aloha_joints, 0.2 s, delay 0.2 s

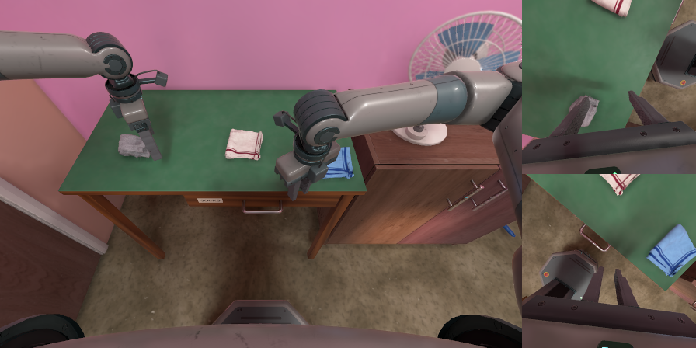R joints 84 31 -93 132 77 -90 70, 441 -94 194, 7 0 -100, 52 -85 4, 27. L joints 103 49 -117 104 93 -73 -10, 599 317 202, 1 4 -100, -89 -45 -3, 93. Torso joints 690. Base. Head 0 54. Camera 128 1 710, 58 0 -82, 0 -100 0
[1.804, 0.848, -2.042, 1.814, 1.618, -1.270, -0.181, 0.73, 1.458, 0.535, -1.629, 2.301, 1.347, -1.569, 1.226, 0.21, 0.690, 0.000, 0.000, 0.000, 0.001, 0.949]

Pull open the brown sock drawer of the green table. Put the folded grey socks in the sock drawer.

[1.771, 0.894, -2.027, 1.619, 1.666, -1.266, -0.811, 0.87, 1.482, 0.376, -1.698, 2.248, 1.290, -1.534, 0.692, 0.21, 0.690, 0.000, 0.000, 0.000, 0.001, 0.949]
